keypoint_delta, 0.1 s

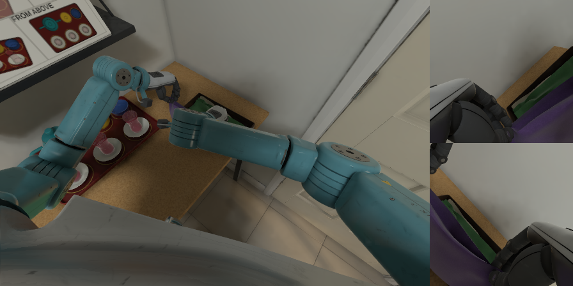R 2 476 338, 7 99 11, 52 -13 84, 0, tips 16 42 122, 21 55 125, 4 56 124. L -148 468 469, 8 99 11, -61 14 -78, 0, tips 16 -42 122, 21 -56 124, 4 -59 124. Base. Head 15 58. Camera 607, 0 85 53, 100 0 0

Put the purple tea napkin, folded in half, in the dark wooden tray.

R499499498499501501499500501t501508497i499493498m500499499 L498500498499500498504498505t500495498i499505498m500501499 B517493500
